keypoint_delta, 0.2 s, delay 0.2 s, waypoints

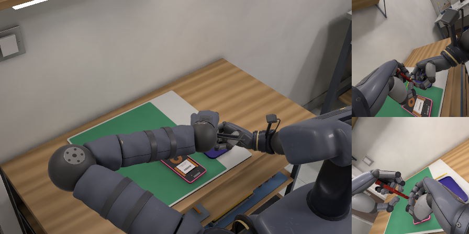R 111 869 875, -90 22 -38, -38 0 92, 0, tips 17 38 106, 19 50 108, 7 44 69, -10 41 62, -22 40 56. L 120 835 867, 8 94 32, -12 33 -94, 2, tips 18 -35 107, 18 -62 108, 6 -43 74, -10 -40 65, -21 -39 59. Base. Camera 1796, 2 66 75, 100 -2 0

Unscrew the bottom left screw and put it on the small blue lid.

R500500500t502504498i501497499m500500500r500500500l501500499 L500500501501499503500502495t500500499i500501500m500500501r500500500l500500500 B500500499
